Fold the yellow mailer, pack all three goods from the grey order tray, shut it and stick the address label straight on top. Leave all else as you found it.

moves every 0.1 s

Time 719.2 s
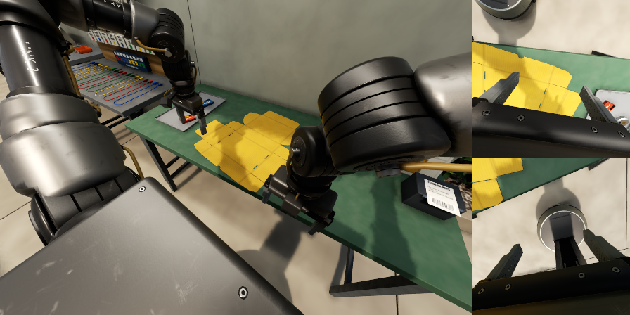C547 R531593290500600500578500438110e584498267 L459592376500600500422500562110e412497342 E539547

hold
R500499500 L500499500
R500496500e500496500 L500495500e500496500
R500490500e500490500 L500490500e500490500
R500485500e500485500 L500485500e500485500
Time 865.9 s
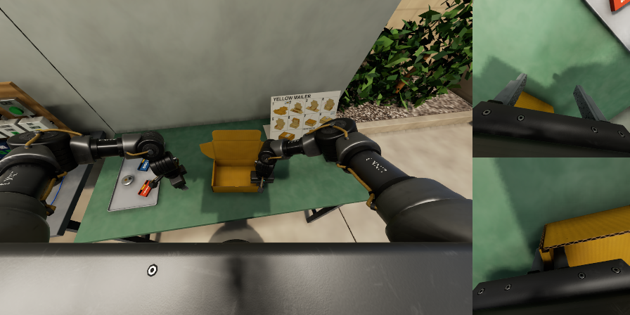C555 R532699339500600500400500499009e574586325 L436672334500598517449485585085e381580309 E500556

hold
L500500500500499500500
hold
hold
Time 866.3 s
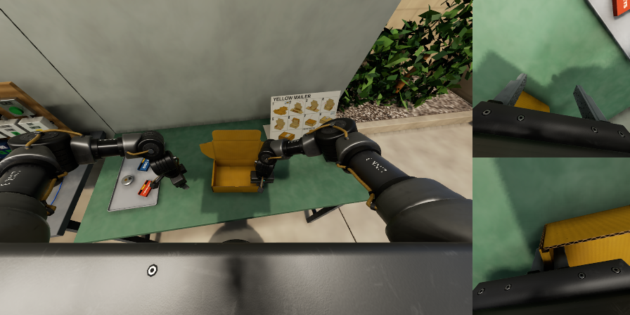C555 R532699339500600500400500499009e574586325 L436672335500599517445486582085e381580309 E500556

R500501500500499500515
hold
hold
hold
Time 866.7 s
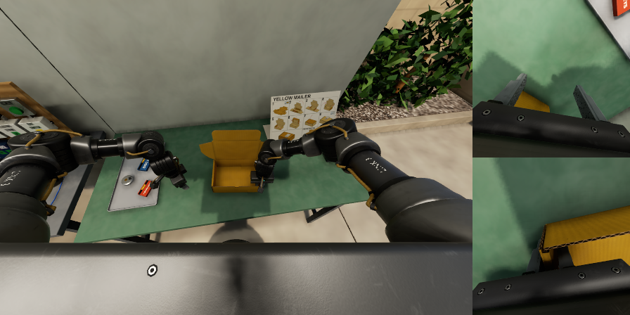C555 R532699339500600499400500498024e573586325 L436672335500599517445486582085e381580309 E500556

R500497500
R500484500
R500468500e508476509
R500458501
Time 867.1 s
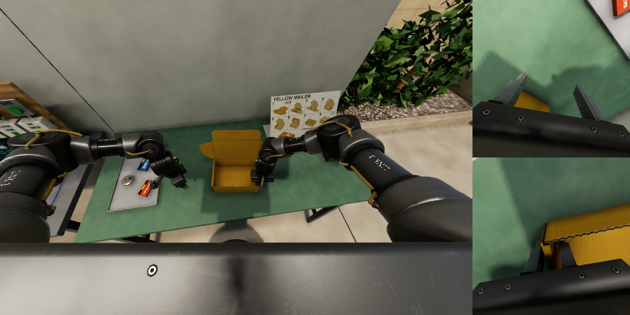C555 R531693339500600500400500498024e575582326 L436672335500599517445486582085e381580309 E500556

R500456500
R500456500
R501459500
R501473500
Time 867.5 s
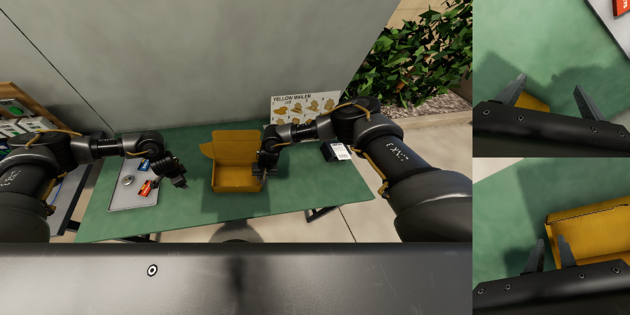C555 R532677339499600500400499498024e580570330 L436672335500599517445486582085e381580309 E500556

R500488500
hold
hold
hold
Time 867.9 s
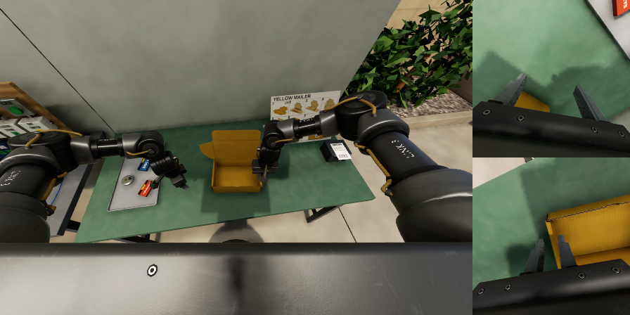C555 R532674339500600500400500498024e580568330 L436672335500599517445486582085e381580309 E500556

L500499500
R500499499
Re500500501 Le500500503
Re501501502 Le499502503
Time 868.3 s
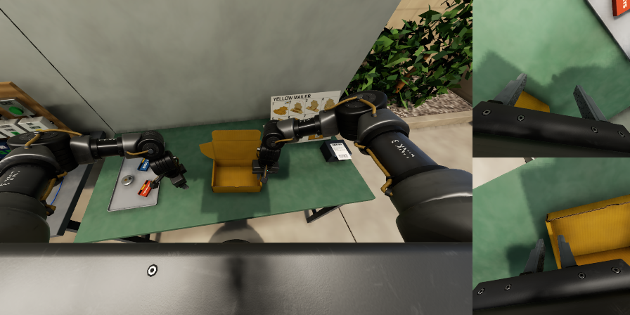C555 R531673339500600500400500498024e580568330 L436671335500598517445485582085e381579309 E500556

Re502503502 L500500500e499505504
Re503504502 Le498506503
Re503505502 Le498507504
R500499500e503506502 Le498508504
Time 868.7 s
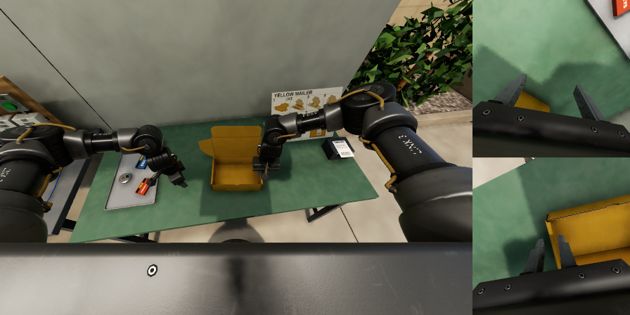C555 R532667339500600500400500498024e581562331 L436664335500598517445486582085e380575310 E500556

Re503506502 L500499500e499508504
Re503506501 Le499508504
Re503507501 Le499508504
Re503507501 Le499509503
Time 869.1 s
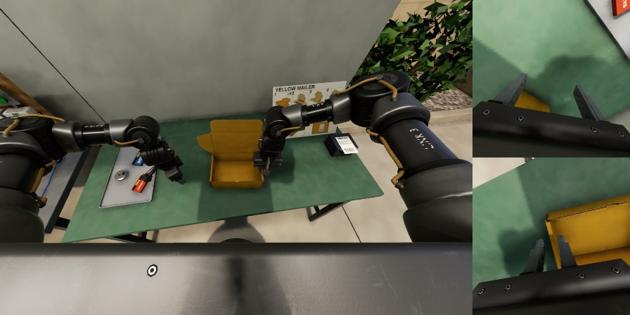C555 R531658339500600500400500498024e583556331 L436655335500598517445485582085e379569312 E500556

Re503507500 Le499508503
Re502506500 L500500500e499507503
R500501500e502506500 Le500506503
Re501505500 L500501500e500506502
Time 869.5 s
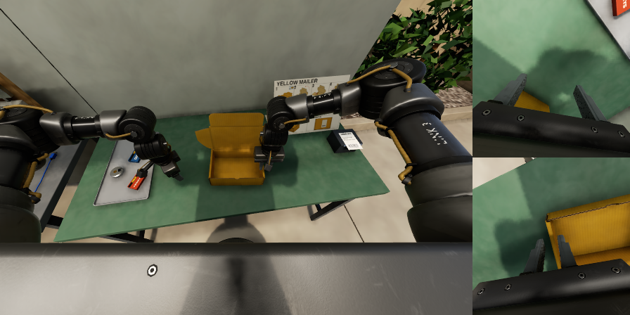C555 R531649339500600500400500498024e584550331 L436647335500598517445486582085e379564313 E500556

R500501500e501504500 Le499505501
Re502503501
hold
hold
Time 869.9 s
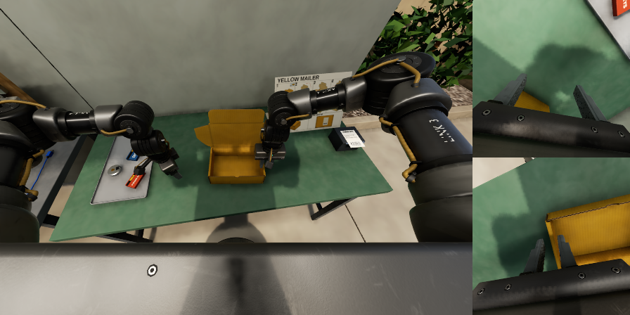C555 R532646339500600500400500498024e585548331 L436644335500599517445486582085e379562313 E500556

hold
hold
R509498499499503502512 L489502499501514503500e492489496
R518495499497508505500 L478503498501528505500e485476491
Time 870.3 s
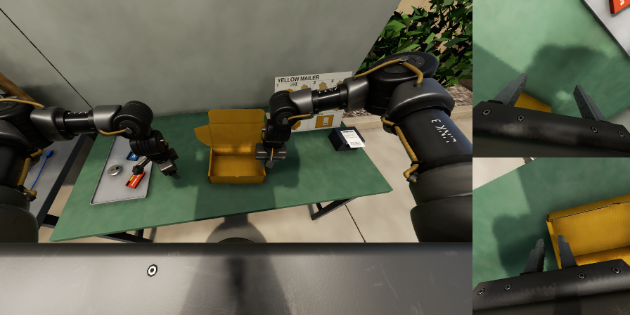C555 R533645339498600499400498500024e586547331 L434644334500598518454484587085e378561313 E500556

R523493498493518513500 L469503497502537507500e478471485
R521493498490527519500 L470502497502538507500e477481481
R520492499487533524500 L470502497502538508500e475493478
R519491502486535525500 L470503498501539508500e475498476
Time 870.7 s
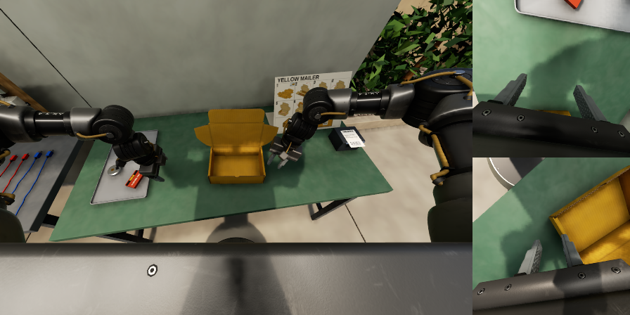C555 R541642338472595491410477536036e608551323 L422645334499598520503480598085e369553307 E500556

R517489507486535525500 L469503497501539508500e475502473
R516487510487534525500 L469503498502539507500
R514486515487534525500 L469503497502539507500
R513485518487534525500 L470503498502538507500
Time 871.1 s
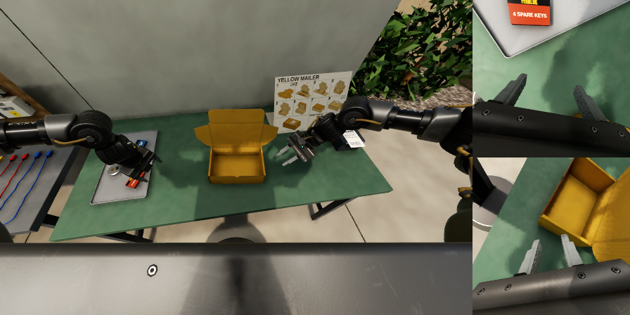C555 R547637343440580496445463575036e630559307 L410646333501598522552481583085e360554296 E500556

R511484521487535526500 L470503497502538508500
R511484524487535526500 L469504497502539508500
R509484525487534525500 L470504497502539508500
R508484526487534525500 L470504497502538507500
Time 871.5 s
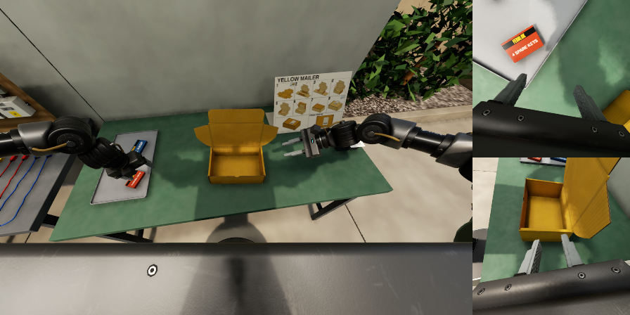C555 R551631352419557516497469595036e640567293 L399647332503597524587486546085e352554284 E500556

R507485528487535525500e513520472 L470505498502539507500
R507486529487535525500 L470506498502539507500
R502489529488533524500 L471506497502539508500
R498493526489529522500 L470507497502537508500
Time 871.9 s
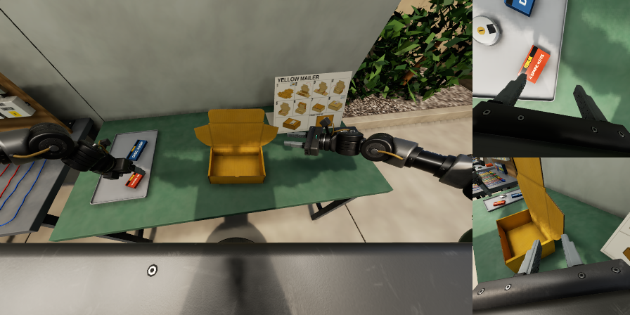C555 R553626362418536545545491589036e644575284 L388649331506597524600495498085e348554275 E500556

R493498519493519514500 L471508497501529506500e493496484
R491501512 L472509498501520504500
R493502505 L477508498501510502500
L484506498500504501500
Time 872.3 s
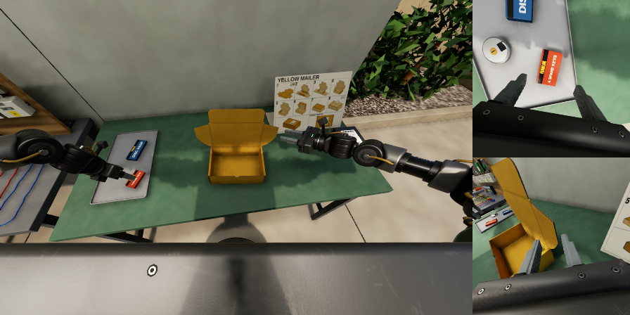C555 R551626366421531553556500583036e642580283 L378652330507597524597500474085e346553269 E500556

hold
L497500499
L500500500
hold
